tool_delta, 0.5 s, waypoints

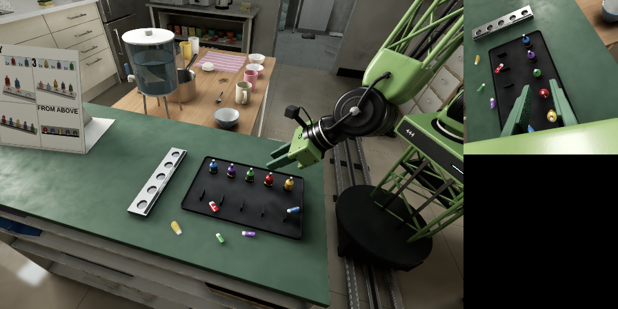R 121 406 402, -57 79 23, 37 0 93, 33. Base. Camera 497, 3 69 72, 100 -4 0

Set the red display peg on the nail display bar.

R458497555 B500500500
